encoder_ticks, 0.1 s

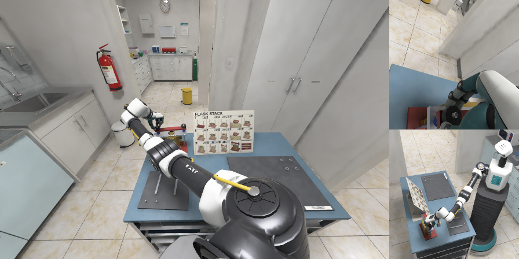R joints 62 9 36 -30 -83 65, 652 -423 1061, 0 -1 -100, 29 -96 1, 22, tips 16 28 124, 25 62 125, 7 68 125, -10 43 56, -22 42 51. Torso joints 442. Base. Head -51 38. Camera 52 -70 1558, 50 -61 -62, -77 -63 0
2757,2149,2457,1706,1107,2793,22,16,28,124,25,62,125,7,68,125,-10,43,56,-22,42,51,442,0,0,2048,1472,2480

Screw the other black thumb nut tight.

2757,2151,2459,1705,1099,2796,26,17,25,124,25,65,125,7,71,125,-11,42,56,-22,42,51,442,0,0,2048,1472,2480
